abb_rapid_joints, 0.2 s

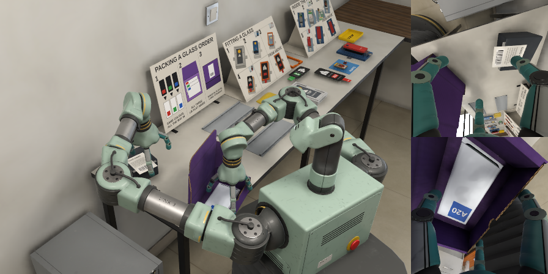R joints 97 11 -94 115 -117 102 43, 367 22 60, 0 0 -100, -87 -50 0, 142, tips 0 -82 147, 71 41 147, -71 41 147. L joints 102 39 -85 84 -116 112 43, 572 210 180, 10 -17 -98, 84 55 -1, 124, tips 0 70 146, 60 -35 147, -61 -35 147. Torso joints 257. Base. Camera -509 704 1134, 67 -44 -60, -55 -83 0
T_ROB_R: MoveAbsJ [96.6,10.7,-94.1,115.4,-117.0,101.9,42.8], vmax, fine, tool0;
T_ROB_R: g_MoveTo 142.1;
T_ROB_R: Set_thumb [0.0,-81.6,146.5];
T_ROB_R: Set_index [71.2,41.3,146.8];
T_ROB_R: Set_middle [-70.5,40.7,146.6];
T_ROB_L: MoveAbsJ [102.0,39.3,-85.1,84.4,-116.1,112.1,43.4], vmax, fine, tool0;
T_ROB_L: g_MoveTo 124.1;
T_ROB_L: Set_thumb [0.0,70.1,146.4];
T_ROB_L: Set_index [60.4,-34.6,146.6];
T_ROB_L: Set_middle [-60.8,-35.5,147.0];
Set_torso [256.5];
Set_base [0.0,0.0,0.0];

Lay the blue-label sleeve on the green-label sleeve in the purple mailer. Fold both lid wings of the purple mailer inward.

T_ROB_R: MoveAbsJ [96.7,9.8,-94.3,112.4,-116.7,101.8,41.7], vmax, fine, tool0;
T_ROB_R: Set_thumb [0.0,-81.0,147.1];
T_ROB_R: Set_index [70.7,41.0,146.7];
T_ROB_R: Set_middle [-70.6,40.7,146.6];
T_ROB_L: g_MoveTo 123.6;
T_ROB_L: Set_thumb [0.0,70.3,146.3];
T_ROB_L: Set_index [60.3,-34.6,146.6];
T_ROB_L: Set_middle [-60.7,-35.5,147.1];
Set_base [-0.1,0.2,0.0];
